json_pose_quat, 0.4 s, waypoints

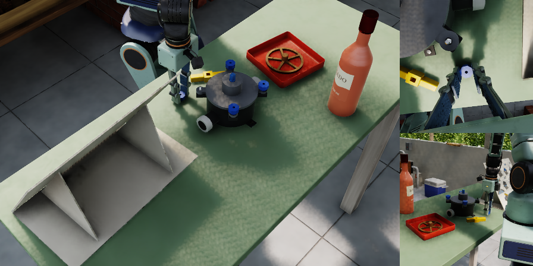R 194 -345 26, 0 0 -100, -28 -96 0, 25. Camera 590 -1219 992, -23 60 -77, 93 36 0
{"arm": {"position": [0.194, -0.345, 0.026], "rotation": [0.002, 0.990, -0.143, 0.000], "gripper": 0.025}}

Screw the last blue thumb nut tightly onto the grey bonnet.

{"arm": {"position": [0.194, -0.345, 0.038], "rotation": [0.002, 0.991, -0.134, 0.000], "gripper": 0.019}}
